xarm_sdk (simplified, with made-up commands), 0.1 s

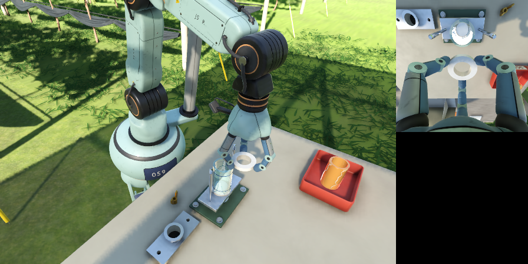R 404 93 193, 1 0 -100, 12 99 0, 53, tips 0 -34 147, 31 18 146, -29 17 146. Camera 705 -197 581, -70 39 -60, 49 87 0
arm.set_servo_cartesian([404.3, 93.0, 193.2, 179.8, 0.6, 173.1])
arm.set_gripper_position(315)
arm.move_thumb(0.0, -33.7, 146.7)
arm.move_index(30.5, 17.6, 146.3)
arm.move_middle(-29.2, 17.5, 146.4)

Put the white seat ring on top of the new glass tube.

arm.set_servo_cartesian([360.5, 73.8, 184.2, 180.0, 0.1, 173.2])
arm.set_gripper_position(227)
arm.move_thumb(0.0, -21.5, 142.9)
arm.move_index(17.1, 9.7, 141.7)
arm.move_middle(-14.3, 8.6, 140.9)
